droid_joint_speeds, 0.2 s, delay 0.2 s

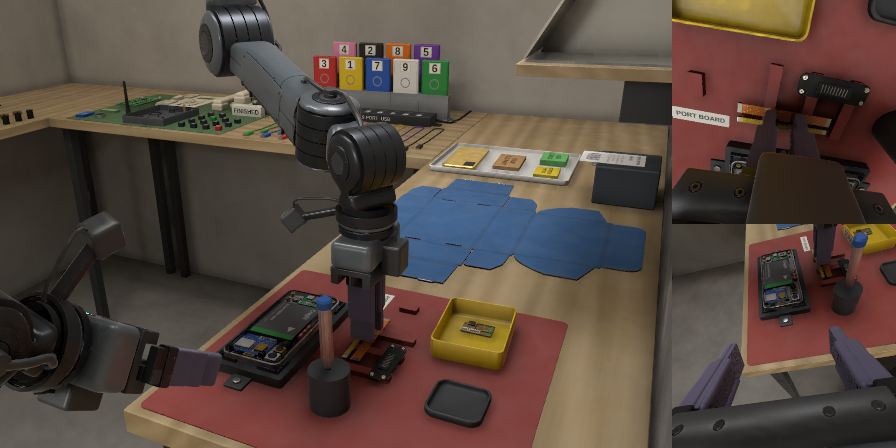R joints -11 40 -13 86 -72 7 168, 272 -216 103, 0 82 -57, 100 0 -1, 90. L joints 2 -2 -34 77 4 -80 31, 368 28 26, 0 0 -100, 2 -100 0, 18. Torso joints 707. Base. Camera 641 -583 426, -42 83 -37, 89 45 -2

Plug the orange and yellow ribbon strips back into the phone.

[0.00, 0.00, 0.00, 0.00, 0.00, 0.00, 0.00, 0.05, 0.00, 0.00, 0.00, -0.01, 0.00, 0.01, 0.00, 0.81, 0.000, 0.000, 0.000, 0.00]
